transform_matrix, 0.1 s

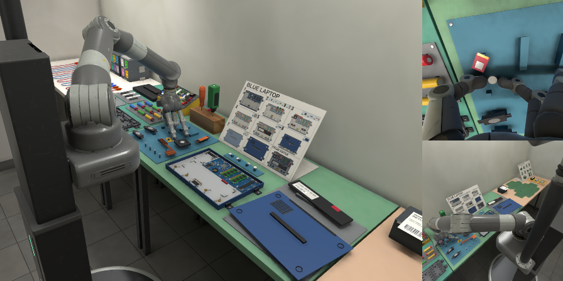R 562 409 3, 1 1 -100, -14 -99 -1, 20, tips 0 -23 158, 30 125 157, 0 20 160, -30 122 159. Base. Camera -225 -868 737, 56 68 -47, 79 -61 5
matrix: 0.990 -0.142 0.006 0.562 -0.142 -0.990 0.008 0.409 0.005 -0.009 -1.000 0.003; gripper: 0.020; thumb: 0.000 -0.023 0.158; index: 0.030 0.125 0.157; middle: 0.000 0.020 0.160; ring: -0.030 0.122 0.159
base: 0.000 0.000 0.000

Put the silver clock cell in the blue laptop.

matrix: 0.990 -0.140 0.007 0.562 -0.140 -0.990 0.010 0.409 0.005 -0.011 -1.000 0.001; gripper: 0.019; thumb: 0.000 -0.021 0.158; middle: 0.000 0.019 0.160; ring: -0.030 0.125 0.156
